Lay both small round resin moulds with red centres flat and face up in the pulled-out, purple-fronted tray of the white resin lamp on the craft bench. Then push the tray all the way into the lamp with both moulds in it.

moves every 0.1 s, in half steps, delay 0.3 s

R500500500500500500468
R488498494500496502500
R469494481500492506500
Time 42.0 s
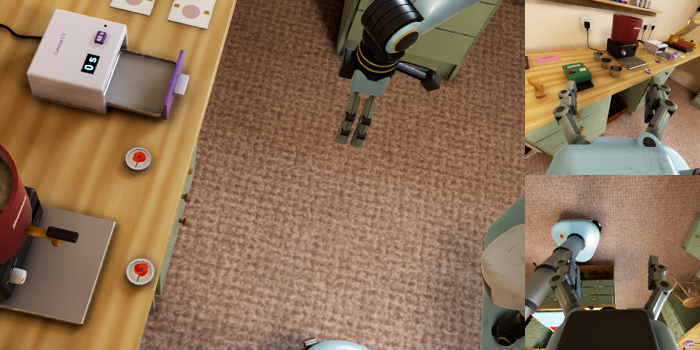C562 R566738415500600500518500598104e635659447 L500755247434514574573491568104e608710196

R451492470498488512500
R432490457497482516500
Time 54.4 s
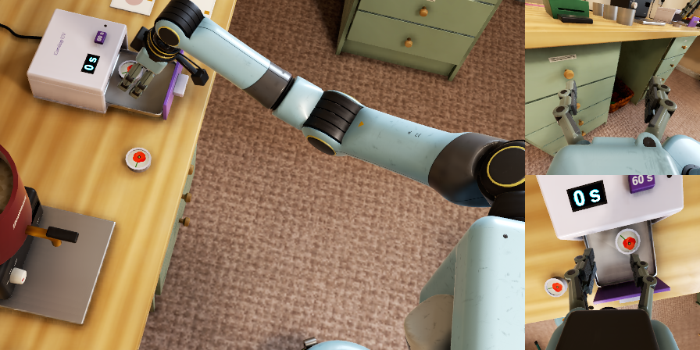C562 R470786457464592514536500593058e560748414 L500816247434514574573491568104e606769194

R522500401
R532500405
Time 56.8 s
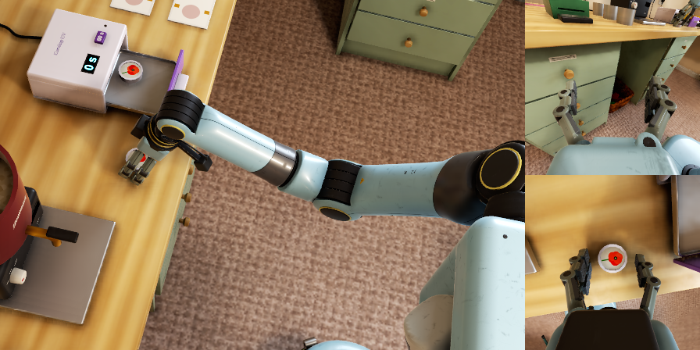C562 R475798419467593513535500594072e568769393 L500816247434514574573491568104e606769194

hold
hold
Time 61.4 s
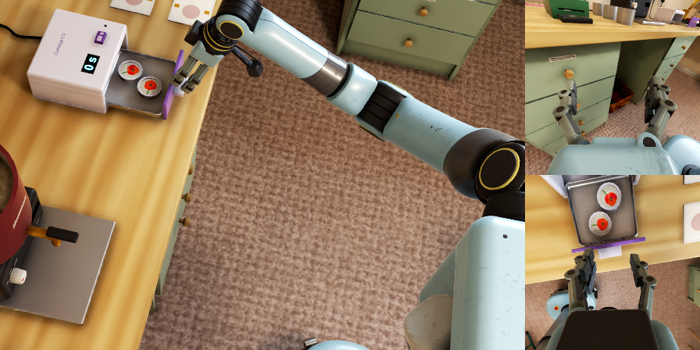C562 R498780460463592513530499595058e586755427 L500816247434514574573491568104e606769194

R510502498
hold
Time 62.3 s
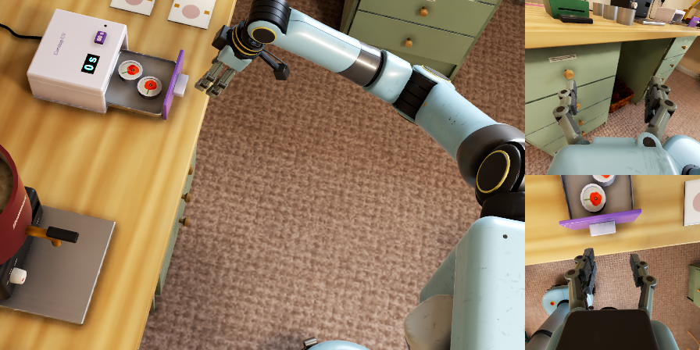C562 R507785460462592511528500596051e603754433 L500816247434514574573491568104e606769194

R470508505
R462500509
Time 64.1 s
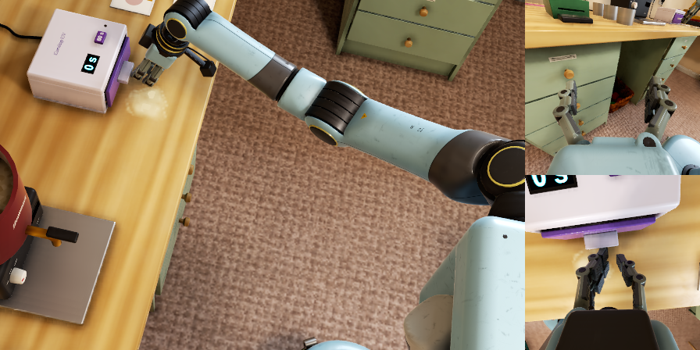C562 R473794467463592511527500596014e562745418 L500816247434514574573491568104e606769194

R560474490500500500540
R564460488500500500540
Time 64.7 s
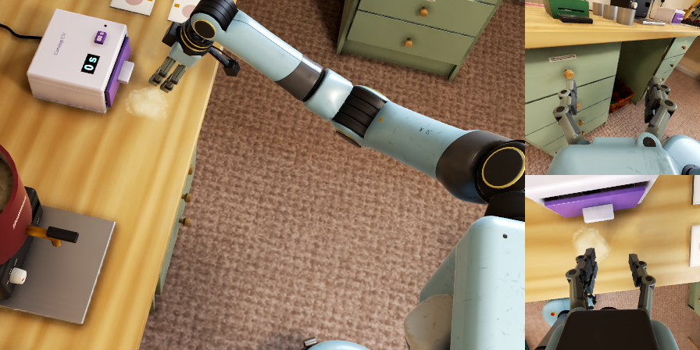C562 R487785464462592512528499596069e578754424 L500816247434514574573491568104e606769194

R514484497498500498500
hold
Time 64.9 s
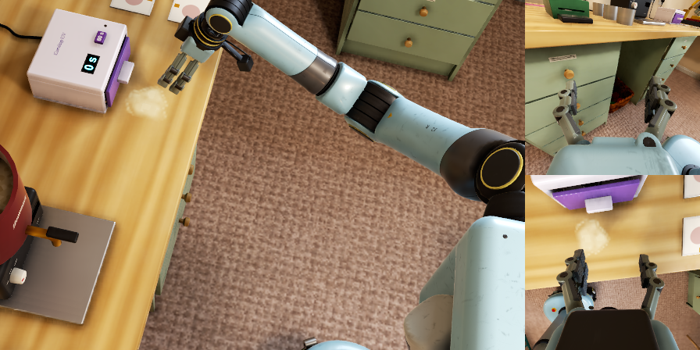C562 R492779463462592511528500596097e583753427 L500816247434514574573491568104e606769194

hold
hold
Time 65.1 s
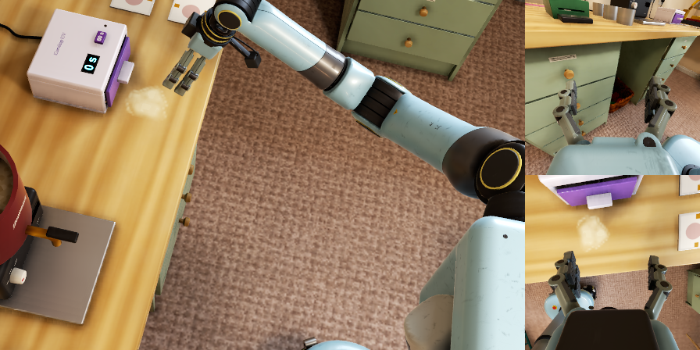C562 R494778463462592511528500596104e585753428 L500816247434514574573491568104e606769194

hold
hold
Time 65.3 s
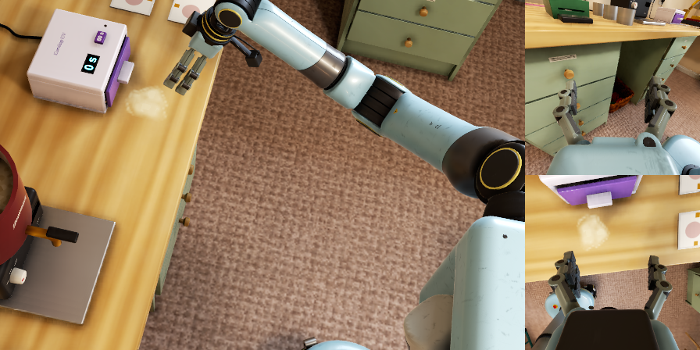C562 R494778463462592511528500596104e584753428 L500816247434514574573491568104e606769194

hold
hold
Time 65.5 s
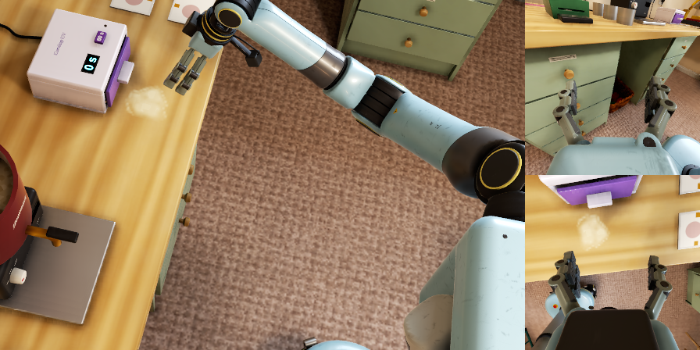C562 R494778463462592511528500596104e584752428 L500816247434514574573491568104e606769194

hold
hold
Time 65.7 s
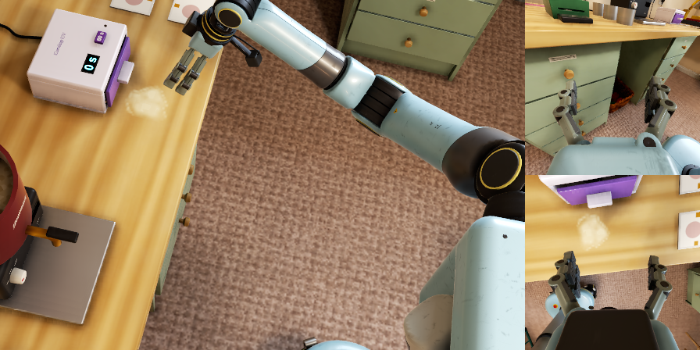C562 R494778463463592511528500596104e584752428 L500816247434514574573491568104e606769194

hold
hold
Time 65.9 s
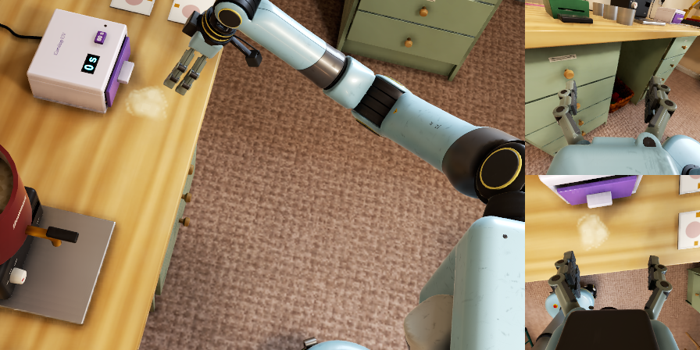C562 R494778463463592511528500596104e584752428 L500816247434514574573491568104e606769194

done
